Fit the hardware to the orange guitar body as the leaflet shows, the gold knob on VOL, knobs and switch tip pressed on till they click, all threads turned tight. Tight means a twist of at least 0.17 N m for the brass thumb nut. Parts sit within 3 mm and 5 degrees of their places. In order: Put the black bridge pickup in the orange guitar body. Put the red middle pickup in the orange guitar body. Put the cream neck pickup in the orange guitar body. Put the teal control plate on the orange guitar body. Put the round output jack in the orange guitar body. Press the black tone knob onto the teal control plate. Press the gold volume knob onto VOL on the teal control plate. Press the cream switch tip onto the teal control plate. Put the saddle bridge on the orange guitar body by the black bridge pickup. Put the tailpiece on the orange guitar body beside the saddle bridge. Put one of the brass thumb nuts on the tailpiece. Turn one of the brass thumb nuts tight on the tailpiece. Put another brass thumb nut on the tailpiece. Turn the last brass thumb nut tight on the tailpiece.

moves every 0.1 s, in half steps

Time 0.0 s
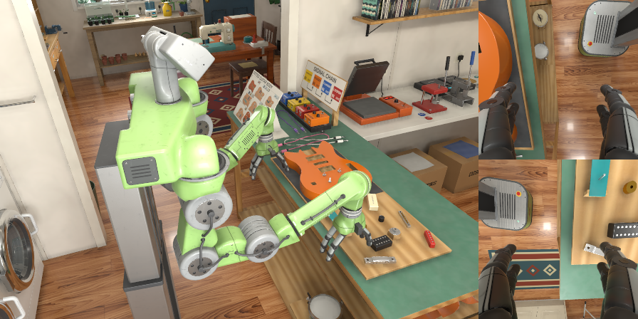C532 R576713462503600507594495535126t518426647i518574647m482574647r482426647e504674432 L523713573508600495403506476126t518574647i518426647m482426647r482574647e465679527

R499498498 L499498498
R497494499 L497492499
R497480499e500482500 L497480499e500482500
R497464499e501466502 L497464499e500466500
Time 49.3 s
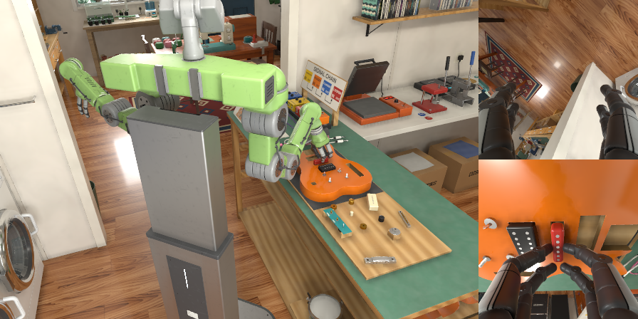C532 R587718605532594512467499594013t519486646i518514646m482510647r482490647e532680532 L318663663500584554446546429126t518574647i518426647m482426647r482574647e373644585

R501512497
R501498497
hold
R501500497
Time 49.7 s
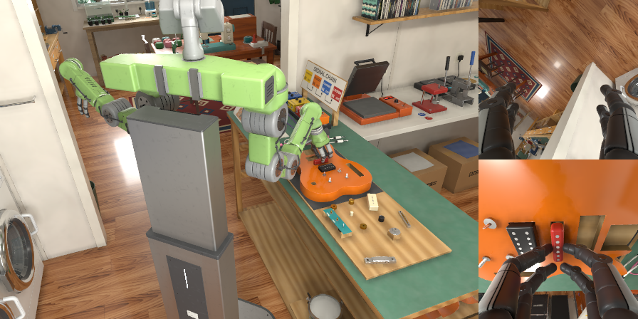C532 R587718605532594512467499594013t518486646i518514646m482510647r482490647e532680533 L318664663500584554446546429126t518574647i518426647m482426647r482574647e373644585

hold
hold
hold
R501496497501500495500
R499492498504502491500
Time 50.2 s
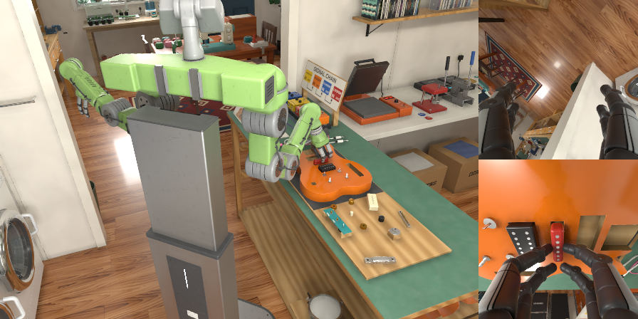C532 R587718605534593512467500594013t518486646i518514646m482510647r482490647e532681532 L318663663500584554446546429126t518574647i518426647m482426647r482574647e373644585

R499492498
R501494497501500497500
hold
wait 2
R502502496
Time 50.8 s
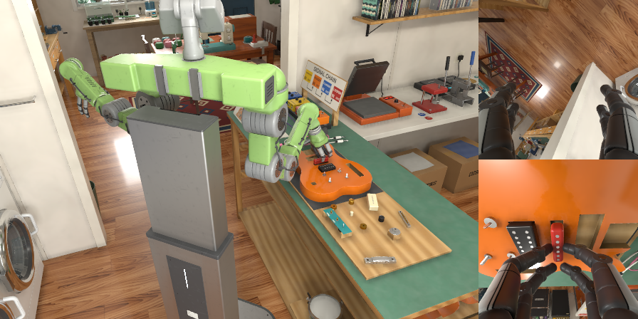C532 R587717605536592513467500595013t518486646i518514646m482510647r482490647e531681531 L318663663500584554446545429126t518574647i518426647m482426647r482574647e373644585

R502506496
R501510497499500503500
R501510497
R501510497
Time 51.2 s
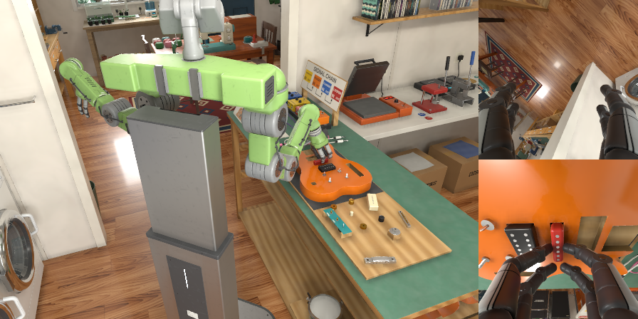C532 R587719605535593512467500594013t518486646i518514646m482510647r482490647e531682531 L318663663500584554446546429126t518574647i518426647m482426647r482574647e373644585

R501510497
R501508497
R501498497
hold
